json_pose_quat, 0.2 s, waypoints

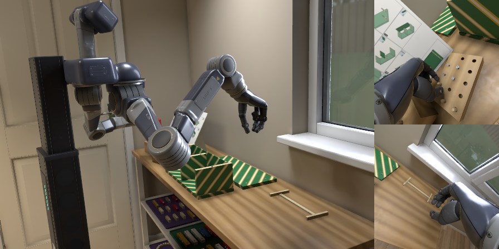R 404 -449 1093, 0 0 -100, 99 -17 0, 14, tips 15 32 125, 23 61 126, 6 61 126, -10 40 66, -22 39 60. L 541 386 806, 1 0 -100, -87 50 -1, 8, tips 14 -31 124, 15 -63 125, 6 -44 74, -10 -40 66, -21 -39 59. Base. Camera -341 -1223 1330, 53 83 -20, 83 -55 -6
{"right": {"position": [0.404, -0.449, 1.093], "rotation": [0.002, -0.765, -0.644, -0.001], "gripper": 0.014, "thumb": [0.015, 0.032, 0.125], "index": [0.023, 0.061, 0.126], "middle": [0.006, 0.061, 0.126], "ring": [-0.010, 0.040, 0.066], "little": [-0.022, 0.039, 0.060]}, "left": {"position": [0.541, 0.386, 0.806], "rotation": [0.003, -0.502, 0.865, -0.002], "gripper": 0.008, "thumb": [0.014, -0.031, 0.124], "index": [0.015, -0.063, 0.125], "middle": [0.006, -0.044, 0.074], "ring": [-0.010, -0.040, 0.066], "little": [-0.021, -0.039, 0.059]}, "base": [0.000, 0.000, 0.000]}

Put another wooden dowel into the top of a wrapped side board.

{"right": {"gripper": 0.015, "middle": [0.006, 0.062, 0.126], "little": [-0.021, 0.039, 0.059]}, "left": {"position": [0.540, 0.385, 0.805], "rotation": [0.002, -0.501, 0.865, -0.001], "gripper": 0.006, "thumb": [0.015, -0.033, 0.124]}}
